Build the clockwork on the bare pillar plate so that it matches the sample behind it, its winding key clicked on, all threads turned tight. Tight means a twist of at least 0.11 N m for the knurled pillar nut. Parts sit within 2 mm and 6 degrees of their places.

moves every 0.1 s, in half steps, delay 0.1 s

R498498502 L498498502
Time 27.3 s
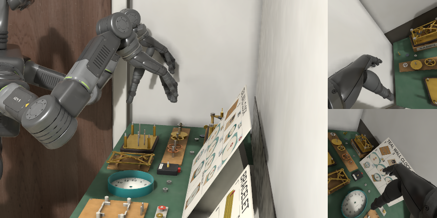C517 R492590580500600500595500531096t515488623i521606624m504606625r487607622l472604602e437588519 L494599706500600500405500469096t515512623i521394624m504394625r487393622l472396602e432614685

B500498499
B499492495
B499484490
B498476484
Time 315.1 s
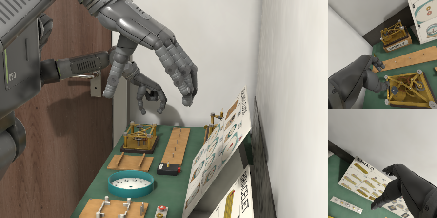C517 R496547428500600500599500487096t515488623i521606624m504606625r487607622l472604602e419547399 L493626671506600496405504469036t515477624i523425626m506427625r490460566l478461560e393593651

L544504501500468500500t500498500i500506500m500505500
L530508502500478498500i500503500
L516506501t500494499i500503499m500503499l500499499
Lt500499500i500503500m500502500l501500500
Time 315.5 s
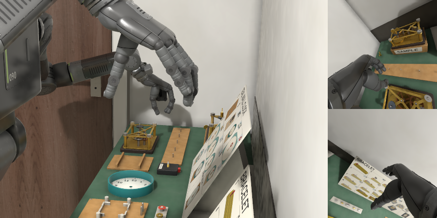C517 R496547428500600500599500487096t515488623i521606624m504606625r487607622l472604602e419547399 L501627671507600497413505451024t515473624i523433626m506434625r490460566l478461560e400595651

L500498500500500500500t500496499i500503499m500503499
Lt501491497i500506498m500505498r500500498l501500498
L500500498t500501500i501500500m500499500r500500501l500500501
Lm500498501r500500501l500500501 B500503500
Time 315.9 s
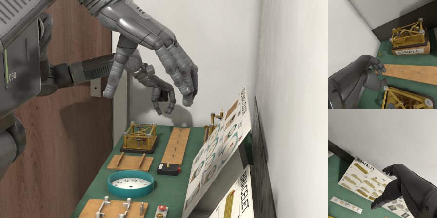C517 R496547428500600500599500487096t515488623i521606624m504606625r487607622l472604602e419547399 L501627671507600497413505450012t516466623i523439624m506438624r490460565l479461558e400595651

B500513500
B500528499
B499541499
B499548499
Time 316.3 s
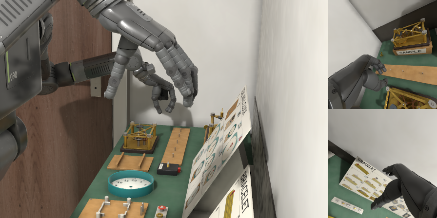C517 R496548431500600501599500487096t515488623i521606624m504606625r487607622l472604602e420547404 L502626674507600498413505451020t515471624i524436625m506435625r490460566l479461560e401595656

B499546499
L500498500 B499539499
B500524499
B500509499
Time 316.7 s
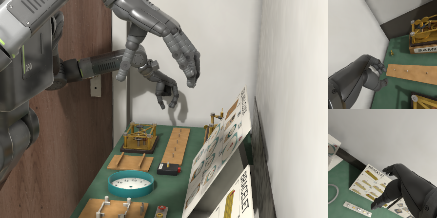C517 R498546456500600499599500487096t515488623i521606624m504606625r487607622l472604602e421547425 L505628698507600496413504451020t515471624i524436625m506435625r490460566l479461560e404595677

hold
hold
hold
hold
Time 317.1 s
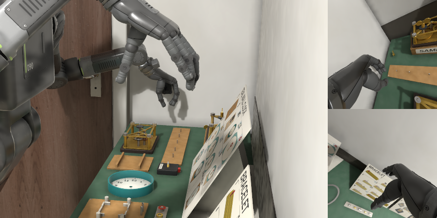C517 R498547452500600501599500487096t515488623i521606624m504606625r487607622l472604602e420547425 L505626695507600497413505451020t515471624i524436625m506435625r490460566l479461560e404595677

hold
hold
hold
hold
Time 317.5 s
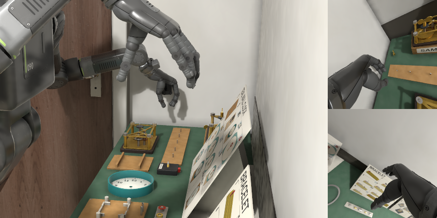C517 R498547454500600500599500487096t515488623i521606624m504606625r487607622l472604602e421547425 L505627697507600497413505451020t515471624i524436625m506435625r490460566l479461560e404595677

hold
hold
L510492501500494500500
L520488502498486500500
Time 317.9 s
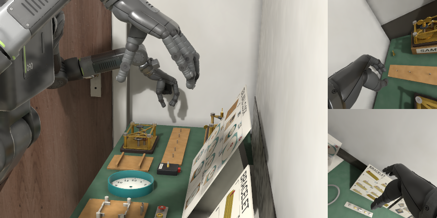C517 R498547454500600500599500487096t515488623i521606624m504606625r487607622l472604602e421547425 L505627697507600497413505451020t515471624i524436625m506435625r490460566l479461560e404595677

L538488503498476500500
L552494502498466500500
L564496503498454500500
L570498502496444498500
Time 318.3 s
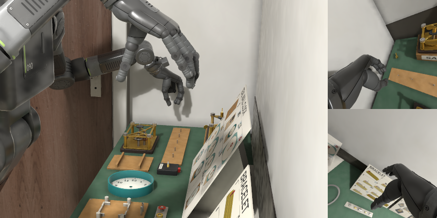C517 R498547454500600500599500487096t515488623i521606624m504606625r487607622l472604602e421547425 L513625697508600497423504436020t515471624i524436625m506435625r490460566l479461560e416597677

L572500504496438498500
L574502502496434498500
L574506504498434498500
L574512502498432498500
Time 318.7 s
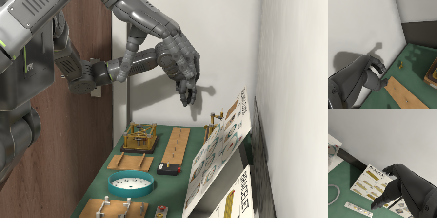C517 R498547454500600500599500487096t515488623i521606624m504606625r487607622l472604602e421547425 L525625698510599497451503413020t515471624i524436625m506435625r490460566l479461560e432599672

L568524501496436498500
L564536501496438498500
L546544502498448498500
L530544500500460498500
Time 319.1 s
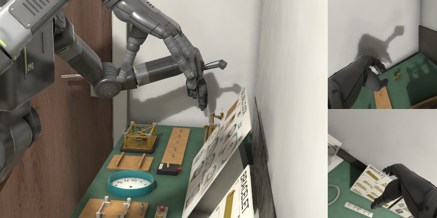C517 R498547454500600500599500487096t515488623i521606624m504606625r487607622l472604602e421547425 L539630699511599500493500400020t515471624i524436625m506435625r490460566l479461560e454597661

L512534501500476498500
L502522500500486500500
L498508500
hold
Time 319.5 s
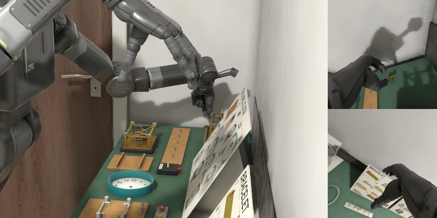C517 R498547454500600500599500487096t515488623i521606624m504606625r487607622l472604602e421547425 L543638699512599502514500401020t515471624i524436625m506435625r490460566l479461560e464595654

hold
hold
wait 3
L496498502
hold
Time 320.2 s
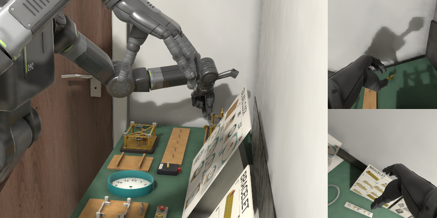C517 R498547454500600500599500487096t515488623i521606624m504606625r487607622l472604602e421547425 L543638699512599502514500401020t515471624i524436625m506435625r490460566l479461560e464595654

L496498502
hold
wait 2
L502506502498498498500
L504516502
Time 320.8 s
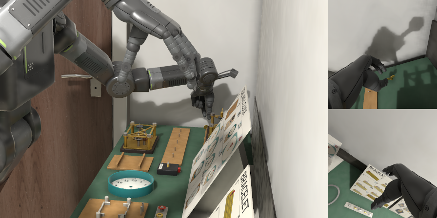C517 R498547454500600500599500487096t515488623i521606624m504606625r487607622l472604602e421547425 L543638699512599502515500401020t515471624i524436625m506435625r490460566l479461560e464595654

L506528500
L504534500
L502532500
L500526500
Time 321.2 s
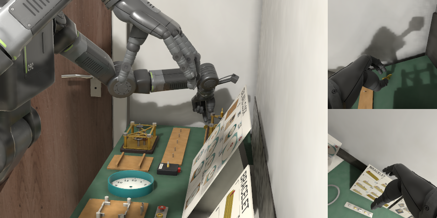C517 R498547454500600500599500487096t515488623i521606624m504606625r487607622l472604602e421547425 L544644699512599501515499401020t515471624i524436625m506435625r490460566l479461560e465595653

L498520500
L498512500
L498506500
hold
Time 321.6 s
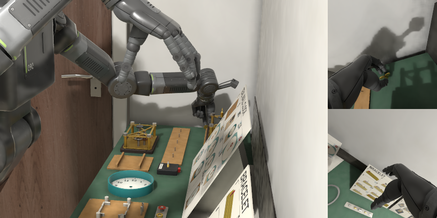C517 R498547454500600500599500487096t515488623i521606624m504606625r487607622l472604602e421547425 L544648699512599501515499401020t515471624i524436625m506435625r490460566l479461560e465595652

hold
L498498502
hold
Lt500495500i499505500m500505500
hold
Li500505500m500505500
Lt500496500i500505500m500505500
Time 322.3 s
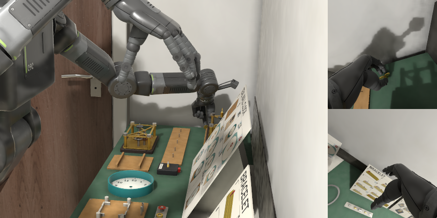C517 R498547454500600500599500487096t515488623i521606624m504606625r487607622l472604602e421547425 L544648700512599501515499401012t515467624i523440625m506439625r490460566l479461560e465595652

Lt500497500i500505500m500505500
Lt500497500i500505500m500505500
Lt500496500i500505500m500505500
Li500505500m500505500
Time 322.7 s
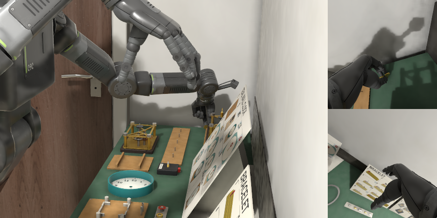C517 R498547454500600500599500487096t515488623i521606624m504606625r487607622l472604602e421547425 L544648700512599501515499401003t515463624i524445626m506445626r490460566l479461560e465595652

Lt500496500
Lt500495498i499503498m500503498r500500499l500500499
Lt501484493i498507496m499507495r500500497l500500498
Lt503474488i497512494m499511493l501500497
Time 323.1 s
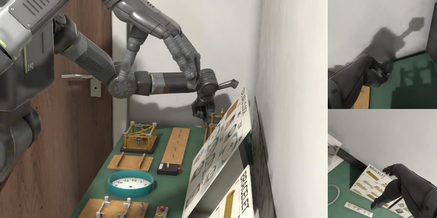C517 R498547454500600500599500487096t515488623i521606624m504606625r487607622l472604602e421547425 L544648700512599501515499401000t515462625i524448626m506448626r490460566l479461560e465595652

Lt503474487i497513494m499512493r500500497
L498496500t503475488r500500497l501499497
L498492500r500500497
L498488500m497513493r500500497l500500498
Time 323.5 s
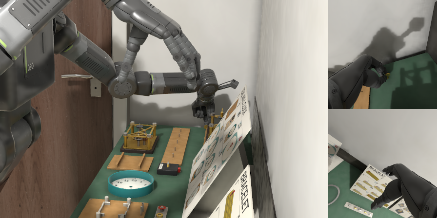C517 R498547454500600500599500487096t515488623i521606624m504606625r487607622l472604602e421547425 L544648699512599501515499401000t516460623i526449625m509447625r490460562l479461556e465595652

L498484500m496513492r500500497l500500498
L498482500t501482493i495508497m496510494l500500498
L498484500t501483494r500499497l500499498
Ll500499498
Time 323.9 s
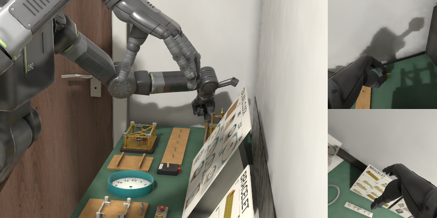C517 R498547454500600500599500487096t515488623i521606624m504606625r487607622l472604602e421547425 L544645699512599501515499401000t516460623i525448625m507448625r490460559l479460553e465595652

Lm499509496r500499498
Lt503482493i498511496r500499498l500499499
hold
L498496500t503481492i498511495m500509495r500499499l500499499
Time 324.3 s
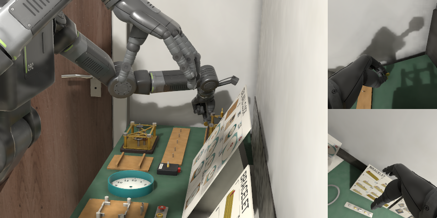C517 R498547454500600500599500487096t515488623i521606624m504606625r487607622l472604602e421547425 L544645699512599501515499401000t515460624i523448626m506448625r490459557l478459552e465595652

L498490500500502500500r500498499
L496480500500506500500t503480491i497511495m499510494
L494468500500514500500t503479491
L490460497500520498500
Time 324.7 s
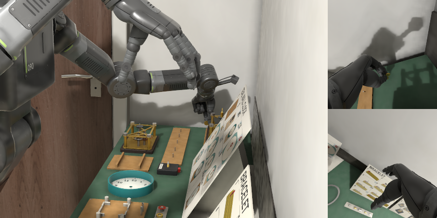C517 R498547454500600500599500487096t515488623i521606624m504606625r487607622l472604602e421547425 L544642699512599501513500401000t516460624i524448625m507448625r490457556l478458551e463596654

L482452495500526498500e455514535
L471446490500532500500
L457446483502542500500t503478490i497513494m499511494
L446450476500550498500t504475488i497514493m499512493
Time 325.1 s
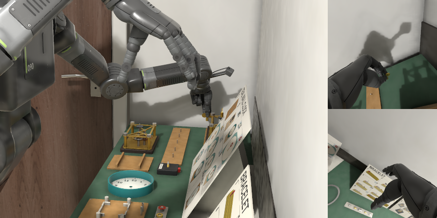C517 R498547454500600500599500487096t515488623i521606624m504606625r487607622l472604602e421547425 L540633698513599499493500400000t515460624i523448625m506448625r490457556l478458551e452599661

L436458471500556498500
L430464468500560498500i497513494
L424474466502564498500m497513492
L425482464502568500500
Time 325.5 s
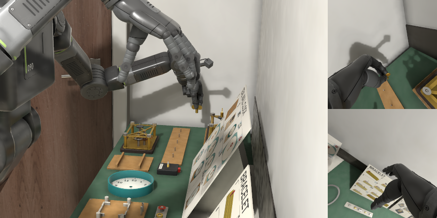C517 R498547454500600500599500487096t515488623i521606624m504606625r487607622l472604602e421547425 L528626692513599495456501410000t516460624i525449625m508447625r490457556l478458551e431601670

L425488464500568500500
L427492464500566498500
L425496464500566498500
L423498464500566498500
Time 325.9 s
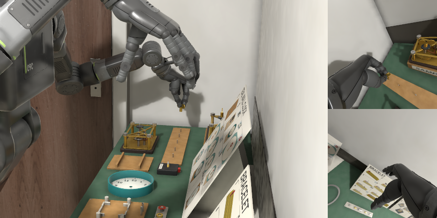C517 R498547454500600500599500487096t515488623i521606624m504606625r487607622l472604602e421547425 L515624685511599492425503434000t517460623i525448625m509447625r490457556l478458551e415599675

L421500464500566500500
L419500461500568500500
L415500457502568498500
L413500457500564498500
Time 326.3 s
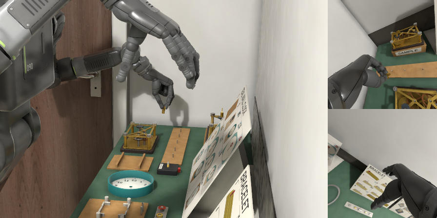C517 R498547454500600500599500487096t515488623i521606624m504606625r487607622l472604602e421547425 L499624678507599488404504473000t517460623i525448625m509447625r490457556l478458551e396595676

L421502460500554500500
L434502467500542500500
L458506479500526500500m496515491
L479510490500514502500
